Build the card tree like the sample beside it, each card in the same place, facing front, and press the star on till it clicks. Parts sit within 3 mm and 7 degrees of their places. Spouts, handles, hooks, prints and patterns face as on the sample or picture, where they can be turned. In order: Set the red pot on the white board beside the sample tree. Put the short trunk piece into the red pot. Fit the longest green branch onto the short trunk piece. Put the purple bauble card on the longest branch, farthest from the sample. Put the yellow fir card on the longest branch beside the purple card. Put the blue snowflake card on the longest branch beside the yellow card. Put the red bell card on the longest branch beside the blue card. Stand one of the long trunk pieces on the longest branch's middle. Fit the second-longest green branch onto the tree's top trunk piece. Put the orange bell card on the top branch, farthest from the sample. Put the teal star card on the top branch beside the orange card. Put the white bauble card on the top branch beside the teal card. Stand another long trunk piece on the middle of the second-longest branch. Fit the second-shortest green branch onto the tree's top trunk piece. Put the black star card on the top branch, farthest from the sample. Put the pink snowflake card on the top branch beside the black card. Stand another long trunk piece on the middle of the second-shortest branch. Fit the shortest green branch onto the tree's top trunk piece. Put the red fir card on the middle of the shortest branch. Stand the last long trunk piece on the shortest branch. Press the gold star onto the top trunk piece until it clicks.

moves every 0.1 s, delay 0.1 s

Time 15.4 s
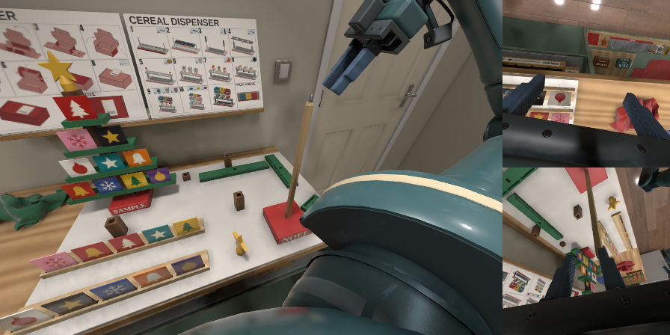C536 R537518339449586503503506400034e605526306 L389578229484597517403488477110e391542147 E456536

R500525500e501523499 L500524500e500523499
R500520500e500520500 L500520500e500521500
R500514500e498516502 L500515500e499519501
R500507500e498510502 Le499513502
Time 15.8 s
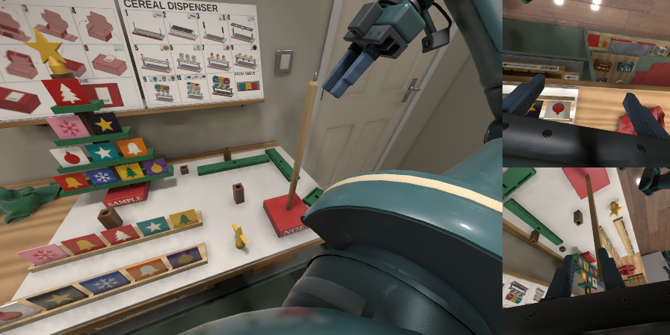C536 R538518339449586503503506400034e605526306 L389579229484597517403488477110e391543147 E456536

hold
hold
hold
hold
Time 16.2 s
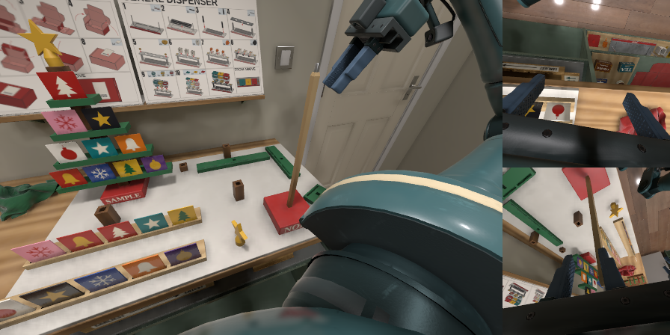C536 R538517339449586503503506400034e604526306 L389577229484597517403488477110e391543147 E456536

R499509500500498502500e505504492
R499520499499496504500e510506482
R499532498498494507500e513513476
R499542498498492509500e514520473
